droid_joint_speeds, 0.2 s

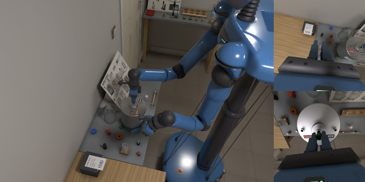R joints -34 33 76 0 -109 -156, 530 86 255, 0 -1 -100, 16 -99 1, 19. L joints 39 -3 136 26 -94 153, 452 390 362, 71 1 -71, 2 -100 0, 15. Torso joints 831. Base. Camera 316 1017 1355, 14 -67 -73, -97 -23 2

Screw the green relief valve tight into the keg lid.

[-0.01, 0.03, -0.11, 0.02, 0.06, -0.01, 1.00, 0.00, 0.00, -0.01, 0.00, 0.00, 0.00, 0.85, 0.000, 0.000, 0.000, 0.00]
